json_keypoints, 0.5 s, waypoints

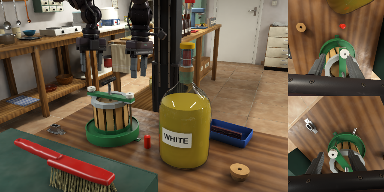R 437 -108 258, 14 0 -99, -86 50 -12, 57. L 436 113 258, 14 0 -99, 99 -10 14, 50. Base. Camera 1215 558 511, -82 -45 -36, -47 88 -3
{"right": {"points": [420.6, -107.5, 376.5, 470.0, -126.8, 262.2, 404.3, -88.4, 253.0]}, "left": {"points": [419.3, 113.1, 376.4, 470.3, 109.3, 262.3, 401.6, 116.1, 252.7]}, "base": [0.0, 0.0, 0.000]}

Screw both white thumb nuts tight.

{"right": {"points": [331.6, -137.1, 396.3, 404.4, -157.2, 295.1, 340.4, -117.6, 271.8]}, "left": {"points": [330.6, 142.8, 395.7, 409.0, 147.3, 296.5, 334.1, 138.1, 269.3]}, "base": [0.3, 0.2, 0.000]}
